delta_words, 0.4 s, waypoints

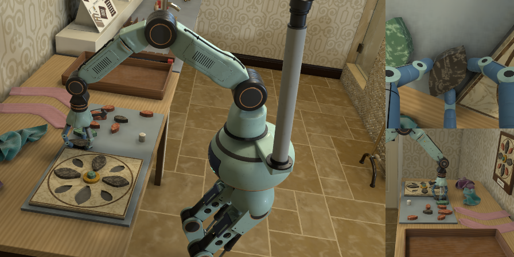R -321 888 1238, 0 100 0, -11 0 -99, 53, tips 0 -34 147, 30 18 146, -30 18 147. Base. Camera 921, 6 53 85, 99 -12 0

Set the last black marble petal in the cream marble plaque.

R up 8 close 18t500514496i484490494m516490494 B500500500
